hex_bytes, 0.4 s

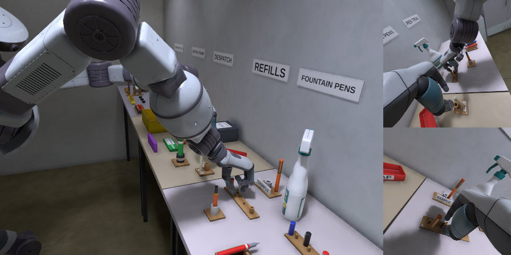R 182 517 751, 12 99 2, 98 -12 15, 5, tips 21 40 154, 24 77 155, 9 54 93. L 55 389 919, 1 100 0, -74 0 68, 14, tips 21 -34 153, 23 -82 155, 9 -54 93. Camera 559, 1 36 93, 100 -3 0

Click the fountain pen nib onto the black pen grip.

7FF801800800800800FFF7FB8477FF8007BF8008008008008007FF800800800800E1C800800800800800800800800800
